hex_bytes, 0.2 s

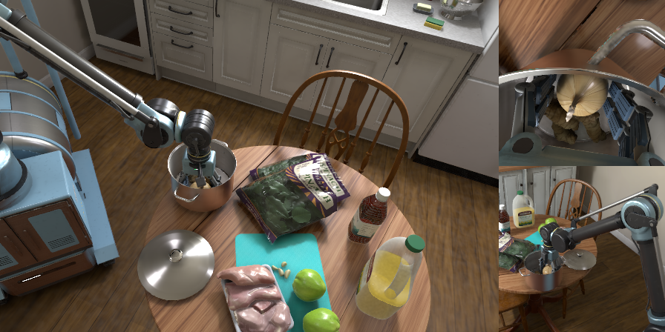R -73 849 650, 0 100 0, -100 0 9, 79. Camera 888, 7 74 67, 100 -9 0

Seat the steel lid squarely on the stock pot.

7FD80577480080080056E
